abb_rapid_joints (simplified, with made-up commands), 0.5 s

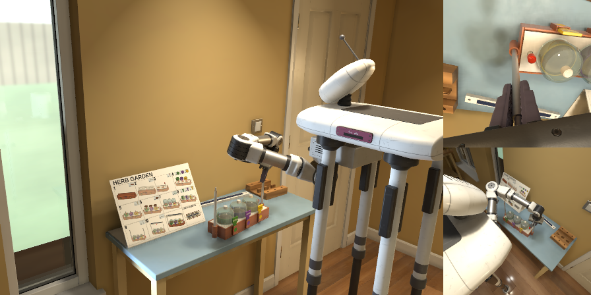R joints -57 107 86 133 87 85 75, 623 -49 187, 19 10 -98, -47 88 0, 11. Torso joints 680. Base. Camera -710 1349 900, 74 -62 -28, -64 -77 3
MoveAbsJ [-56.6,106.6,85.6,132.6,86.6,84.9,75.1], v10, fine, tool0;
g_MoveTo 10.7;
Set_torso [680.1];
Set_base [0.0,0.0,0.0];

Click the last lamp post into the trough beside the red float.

MoveAbsJ [-56.6,106.6,85.4,132.5,86.4,85.0,75.2], v10, fine, tool0;
g_MoveTo 34.0;
Set_base [-0.1,0.1,0.0];
